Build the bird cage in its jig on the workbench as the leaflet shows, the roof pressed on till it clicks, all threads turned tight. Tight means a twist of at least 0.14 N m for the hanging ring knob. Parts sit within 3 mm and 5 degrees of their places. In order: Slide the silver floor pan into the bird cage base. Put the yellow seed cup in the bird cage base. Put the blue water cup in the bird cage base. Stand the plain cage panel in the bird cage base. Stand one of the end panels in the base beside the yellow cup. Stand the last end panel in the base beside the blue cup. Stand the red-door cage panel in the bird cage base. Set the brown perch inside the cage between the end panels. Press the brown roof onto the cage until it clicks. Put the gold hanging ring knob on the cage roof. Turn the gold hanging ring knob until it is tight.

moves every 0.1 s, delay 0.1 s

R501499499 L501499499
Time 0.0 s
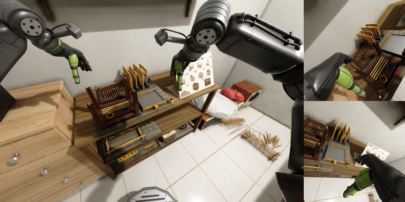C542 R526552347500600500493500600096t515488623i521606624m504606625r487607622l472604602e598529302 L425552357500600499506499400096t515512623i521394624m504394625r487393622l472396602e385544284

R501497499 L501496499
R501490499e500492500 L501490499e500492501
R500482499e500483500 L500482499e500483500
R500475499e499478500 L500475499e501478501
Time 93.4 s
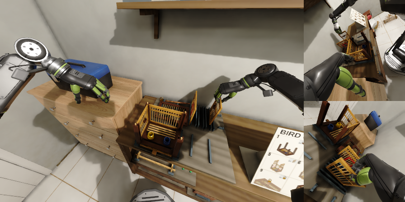C542 R599595363505599516403501523003t516537624i521557625m504554625r487551622l472553609e623552278 L437571336500600499400500493096t515512623i521394624m504394625r487393622l472396602e381559281

R462473475498500500500
R463474475
R462473475498499501500
R463473475
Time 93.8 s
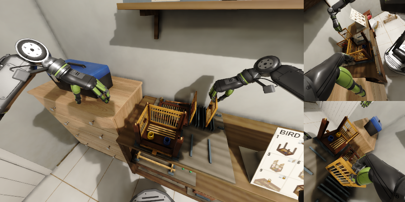C542 R585586354506599514403502523003t516537624i521557625m504554625r487551622l472553609e626550274 L437572336500600499400499493096t515512623i521394624m504394625r487393622l472396602e382560281

R463474476
R463473475t499511496i499494498
R463474476499499501500e498490502
R463474477
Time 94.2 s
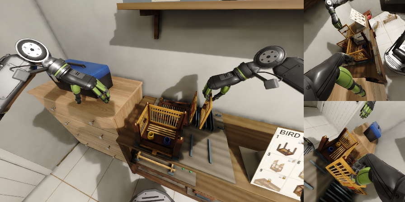C542 R569574343505599514402502522003t516537624i521557625m504554625r487551622l472553609e627548272 L437572336500600499400499493096t515512623i521394624m504394625r487393622l472396602e382560281

R464475477500499500500
R465475478502499500500
R466476480502499501500
R466477480502498501500
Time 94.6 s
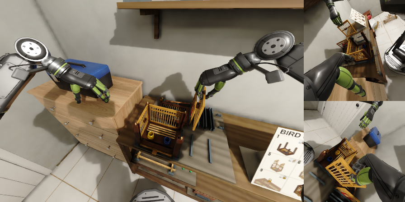C542 R554563334505599515402502520003t515537624i521557625m504554625r487551622l472553609e625543274 L437571336500600499400500493096t515512623i521394624m504394625r487393622l472396602e382559281

R468479481502498501500
R470482482502499501500
R479496488e495492506
R490508494501500500500t498510497
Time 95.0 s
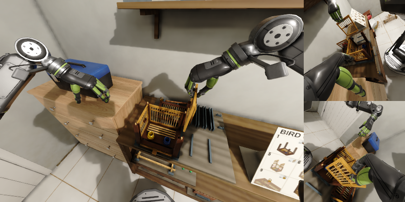C542 R540556327504598518402500518003t515537624i521557625m504554625r487551622l472553609e622538279 L437571336500600499400500493096t515512623i521394624m504394625r487393622l472396602e382559281

R498508497
hold
hold
hold
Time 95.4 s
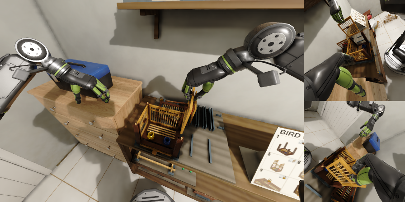C542 R539559326504598518402500519003t515537624i521557625m504554625r487551622l472553609e621538279 L437571336500600499400500493096t515512623i521394624m504394625r487393622l472396602e382559281

hold
hold
R500499499
hold
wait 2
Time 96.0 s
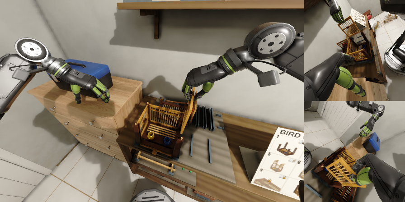C542 R539559326504598518402500519003t515537624i521557625m504554625r487551622l472553609e622538279 L437571336500600499400500493096t515512623i521394624m504394625r487393622l472396602e382559281

hold
hold
R501500499
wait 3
R499501499499498500500
